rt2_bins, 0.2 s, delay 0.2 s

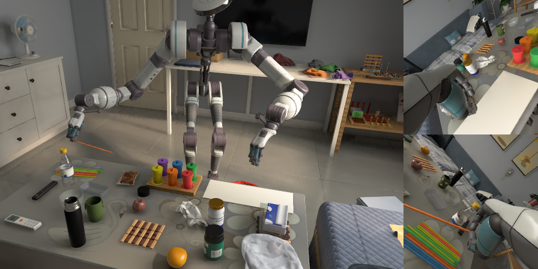R 527 -777 193, 20 -24 -95, 97 -6 22, 0, tips 24 48 133, 27 69 136, 9 55 84. L 799 210 219, 0 0 -100, -77 64 0, 21, tips 21 -37 153, 30 -79 155, 6 -79 155. Camera 2145 -167 967, -91 7 -41, 6 100 3

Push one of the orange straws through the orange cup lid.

0 134 149 150 106 119 142 255 128 128 128 128 128 128 128 128 128 128 128 128 128 128 128 208 128 128 128 128 128 128 128 128 128
